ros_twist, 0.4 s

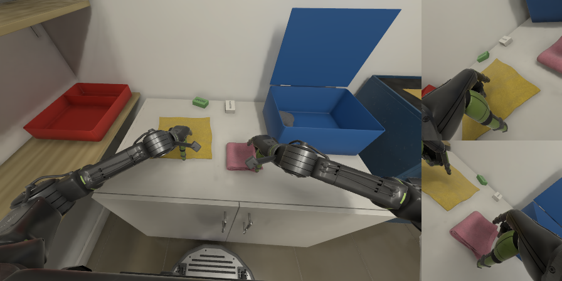R 452 -136 101, 18 9 -98, 96 20 20, 62, tips 15 -5 125, 16 99 126, 6 44 74, -10 40 66, -22 39 60. L 515 121 74, 20 -8 -98, -97 13 -21, 71, tips 15 12 123, 15 -104 124, 6 -43 75, -10 -40 66, -22 -39 60. Base. Head 3 49. Camera 100 4 581, 66 3 -75, 5 -100 0

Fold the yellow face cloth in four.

right_twist: {linear: {x: 0.017, y: 0.050, z: -0.004}, angular: {x: 0.00, y: 0.05, z: 0.00}}
right_gripper: {position: 0.049}
right_thumb: {thumb_x: 0.000, thumb_y: 0.029, thumb_z: 0.005}
right_index: {index_x: 0.000, index_y: -0.032, index_z: 0.006}
right_middle: {middle_x: 0.000, middle_y: 0.001, middle_z: -0.005}
right_ring: {ring_x: 0.000, ring_y: 0.000, ring_z: -0.003}
right_little: {little_x: 0.000, little_y: 0.000, little_z: -0.003}
left_twist: {linear: {x: -0.003, y: 0.041, z: -0.002}, angular: {x: 0.00, y: 0.07, z: 0.02}}
left_gripper: {position: 0.067}
left_thumb: {thumb_x: 0.000, thumb_y: -0.009, thumb_z: 0.002}
left_index: {index_x: 0.000, index_y: 0.007, index_z: 0.000}
left_middle: {middle_x: 0.000, middle_y: 0.000, middle_z: 0.000}
left_ring: {ring_x: 0.000, ring_y: 0.000, ring_z: 0.000}
left_little: {little_x: 0.000, little_y: 0.000, little_z: 0.000}
cmd_vel: {linear: {x: 0.000, y: 0.000}, angular: {z: 0.000}}
head: {pan: 0.00, tilt: 0.00}
